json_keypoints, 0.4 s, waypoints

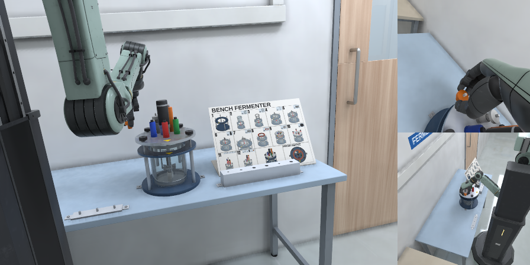R 106 438 267, 0 1 -100, -31 95 1, 22, tips 20 36 148, 31 76 150, 8 77 149, -13 51 68. Base. Camera 195 -532 439, 17 96 -24, 98 -19 -8
{"arm": {"points": [106.4, 437.7, 387.0, 112.7, 418.5, 266.8, 99.7, 458.3, 267.1], "thumb": [19.6, 36.0, 148.2], "index": [31.4, 76.5, 149.5], "middle": [7.6, 77.4, 149.4], "ring": [-13.4, 51.3, 67.5]}, "base": [0.0, 0.0, 0.000]}

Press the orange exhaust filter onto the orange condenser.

{"arm": {"points": [218.4, 478.3, 483.3, 224.2, 466.1, 363.3, 212.0, 490.6, 363.4], "thumb": [23.6, 68.6, 135.4], "index": [28.8, 60.9, 144.5], "middle": [7.1, 62.3, 142.9], "ring": [-13.4, 50.5, 68.1]}}
